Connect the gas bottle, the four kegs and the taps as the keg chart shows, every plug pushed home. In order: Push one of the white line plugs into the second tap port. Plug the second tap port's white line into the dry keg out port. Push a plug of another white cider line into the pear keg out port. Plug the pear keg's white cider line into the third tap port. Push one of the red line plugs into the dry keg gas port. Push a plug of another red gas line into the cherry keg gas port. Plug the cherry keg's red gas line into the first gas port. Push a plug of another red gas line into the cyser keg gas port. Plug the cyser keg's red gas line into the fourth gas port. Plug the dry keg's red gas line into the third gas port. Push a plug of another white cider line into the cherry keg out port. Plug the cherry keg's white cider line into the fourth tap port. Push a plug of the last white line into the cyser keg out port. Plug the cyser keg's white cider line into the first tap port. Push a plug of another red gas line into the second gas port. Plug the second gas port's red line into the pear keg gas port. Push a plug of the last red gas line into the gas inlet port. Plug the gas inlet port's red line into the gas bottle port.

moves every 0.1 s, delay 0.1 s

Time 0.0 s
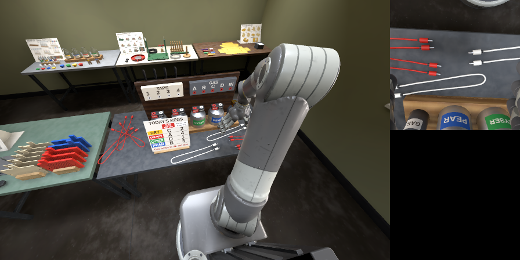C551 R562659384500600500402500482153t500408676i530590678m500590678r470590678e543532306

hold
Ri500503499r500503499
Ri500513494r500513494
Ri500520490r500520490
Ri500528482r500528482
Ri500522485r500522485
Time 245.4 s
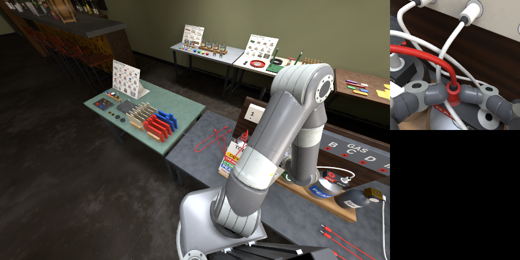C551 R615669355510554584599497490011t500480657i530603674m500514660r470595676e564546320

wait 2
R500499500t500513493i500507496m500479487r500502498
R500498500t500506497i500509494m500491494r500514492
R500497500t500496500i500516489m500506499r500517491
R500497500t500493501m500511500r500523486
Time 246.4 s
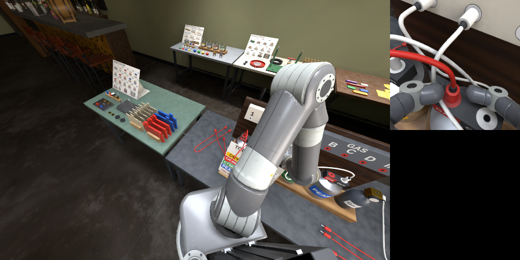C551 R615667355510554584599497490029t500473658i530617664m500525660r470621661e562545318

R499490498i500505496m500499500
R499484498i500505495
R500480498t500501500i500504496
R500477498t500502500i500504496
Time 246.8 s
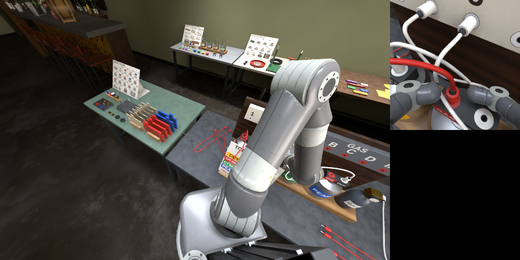C551 R615663355510554584599497490031t500471658i530621660m500525660r470624658e559541315

R500471497
R499465496
R499460495t500501500
R499457495
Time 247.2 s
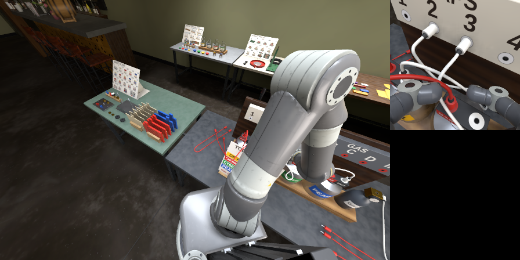C551 R615650353510554584599497490029t500472658i530621660m500524660r470623658e551532302

R500459498
R501463501i500505496
R501471502
R501479501
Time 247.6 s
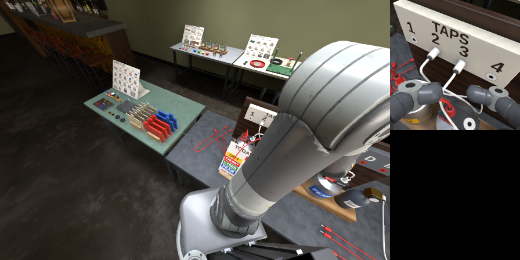C551 R615632352510554584599497490029t500473658i530622660m500524660r470623658e541524277

R500489500i500501499
hold
hold
hold
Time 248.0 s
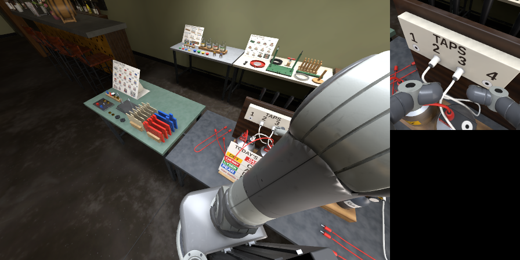C551 R615627352510554584599497490029t500473658i530625657m500524660r470623658e540523268

hold
B497500503
B488500512
B473499527
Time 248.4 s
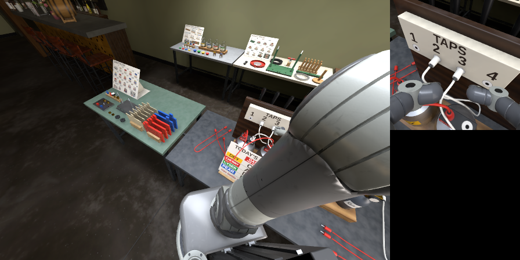C551 R615627352510554584599497490029t500473658i530625657m500524660r470623658e540523268

B459498542
R500499497 B449498550
R499499499 B445497553
B448497553
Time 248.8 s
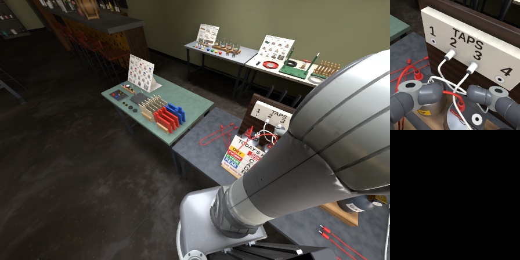C551 R615627353510554584599497490029t500473658i530625657m500524660r470623658e540523268

B455498544
B467499531
R501501502 B483500517
R501501502
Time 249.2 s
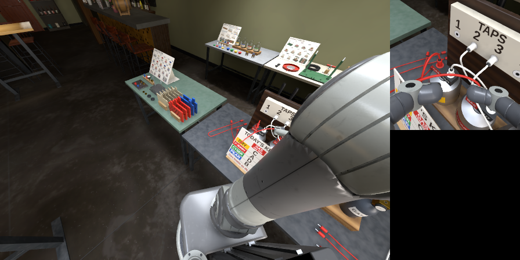C551 R614626353510554584599497490029t500473658i530625657m500524660r470623658e539523268

hold
hold
hold
hold
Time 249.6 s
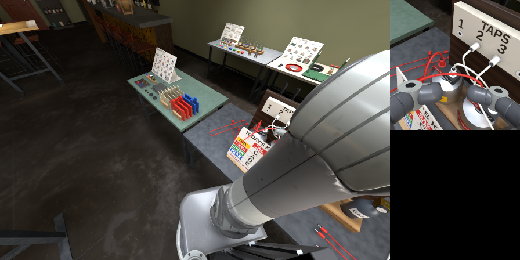C551 R615627353510554584599497490029t500473658i530625657m500524660r470623658e540523268

hold
hold
hold
R495505512
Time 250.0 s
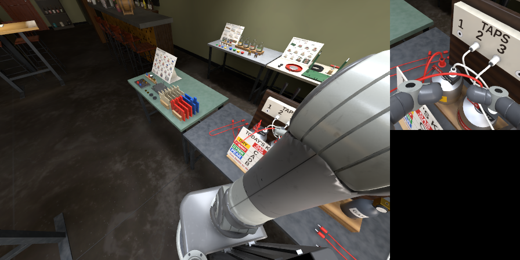C551 R615627353510554584599497490029t500473658i530625657m500524660r470623658e540523268

R489510526499499499500
R483514540497497497500
R478515545496494494500
R471511539493487491500
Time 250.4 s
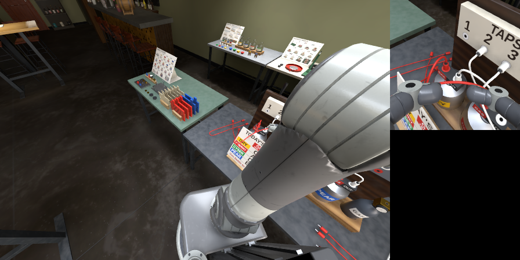C551 R609631365508556582600494494029t500473658i530625657m500524660r470623658e539524279

R467505529491479489500
R467496513493474489500
R467492500494471490500
R465493503493471490500
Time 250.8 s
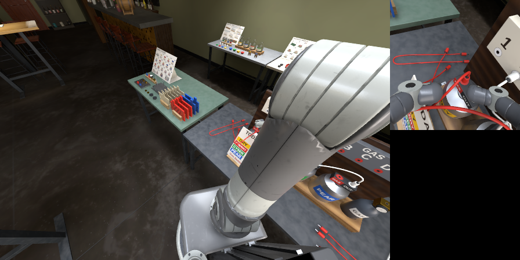C551 R597633375495564577596481522029t500473658i530625657m500524660r470623658e538524280

R463498513491471489500
R463505525487473487500
R465509531486475484500
R471511531487475483500
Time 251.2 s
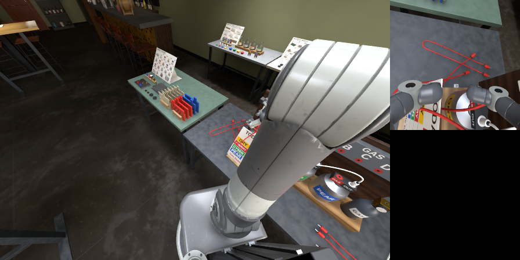C551 R581633381477577560573472563029t500473658i530625657m500524660r470623658e537525283

R478512529488475483500
R483514529489474484500
R485516529490473484500e483517544
R489518529491473485500
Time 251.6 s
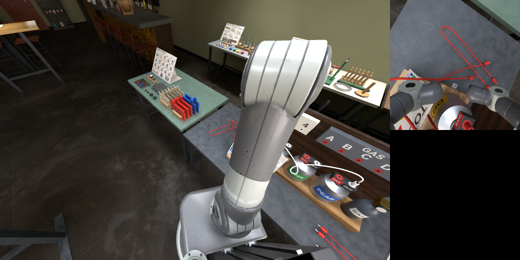C551 R570639393480591535534473590029t500473658i530625657m500524660r470623658e531529299

R491520529491472487500
R497523529491472489500
R502525529491471491500
R506528528492470492500
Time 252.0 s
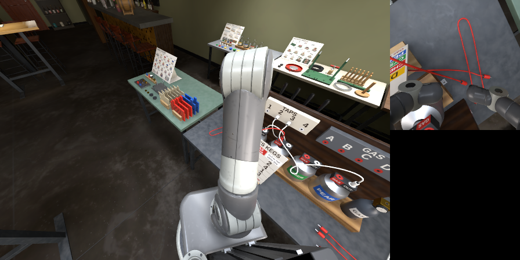C551 R567648406489598514488484598029t500473658i530625657m500524660r470623658e527539320

R511532528493470494500
R518536527494469496500
R523540527495469497500
R526542525497470499500
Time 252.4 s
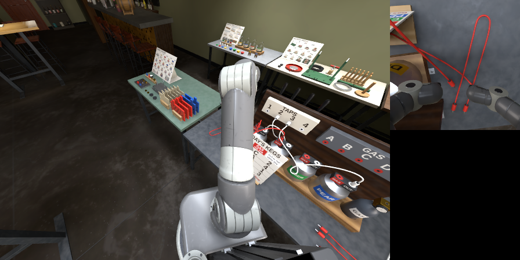C551 R572662418495600498443499582029t500473658i530625657m500524660r470623658e532556339

R528544523498472500500e526545528
R530546520500476501500e526545523
R529547517502479501500
R527544513502483501500
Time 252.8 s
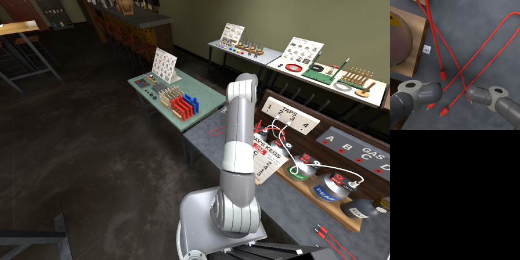C551 R584681428498600491414502551029t500473658i530625657m500524660r470623658e544577352

R522540510502486501500
R517537507502490501500
R512532505502493500500
R508527502
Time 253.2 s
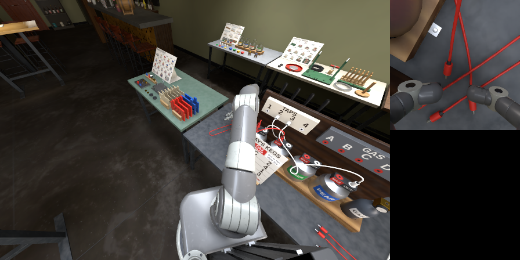C551 R594700432497600491405500530029t500473658i530625657m500524660r470623658e554594356

R505524501501499500500
R503520500
R502514500
R500506500
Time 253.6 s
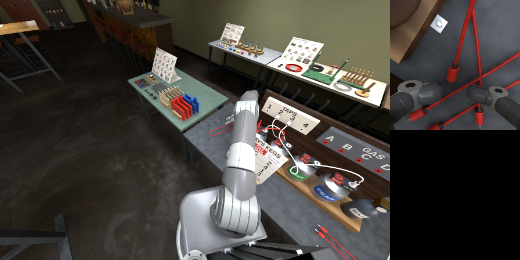C551 R597711433497600492404500527029t500473658i530625657m500524660r470623658e557603357

hold
hold
hold
R499506499499501500500
